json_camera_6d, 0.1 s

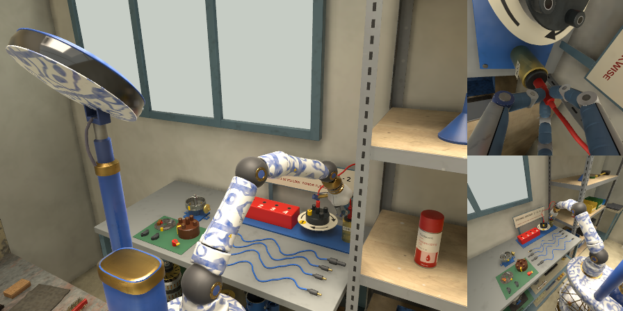R 442 209 1447, 49 61 62, 56 -77 32, 11, tips 0 -8 142, 12 9 146, -16 9 146. Base. Camera 879, -5 -93 -36
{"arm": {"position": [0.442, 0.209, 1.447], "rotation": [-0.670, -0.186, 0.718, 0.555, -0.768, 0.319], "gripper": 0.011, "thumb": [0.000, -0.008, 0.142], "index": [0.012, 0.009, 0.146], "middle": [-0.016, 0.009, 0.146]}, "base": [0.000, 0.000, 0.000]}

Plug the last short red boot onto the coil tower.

{"arm": {"position": [0.442, 0.203, 1.445], "rotation": [-0.671, -0.193, 0.715, 0.563, -0.761, 0.322], "gripper": 0.013, "thumb": [0.000, -0.007, 0.141], "index": [0.012, 0.011, 0.145], "middle": [-0.016, 0.011, 0.146]}, "base": [0.000, 0.000, 0.000]}
